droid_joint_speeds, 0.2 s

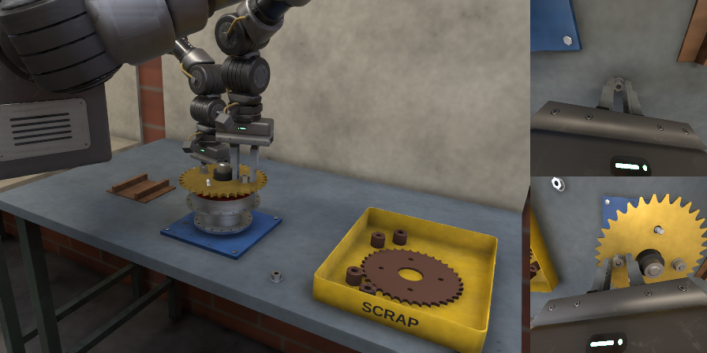R joints 111 8 -122 117 -56 6 -25, 429 -87 143, 0 -1 -100, -66 75 0, 26. L joints 92 18 -124 100 -56 -4 0, 488 164 17, 0 0 -100, -17 99 0, 16. Torso joints 751. Base. Camera -54 -786 471, 57 74 -36, 80 -60 3

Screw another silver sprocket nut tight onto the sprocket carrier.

[0.10, -0.07, -0.14, 0.03, 0.16, -0.01, -2.11, 0.76, 0.00, 0.00, 0.00, 0.01, 0.00, 0.00, 0.00, 1.00, -0.001, 0.000, 0.000, 0.00]
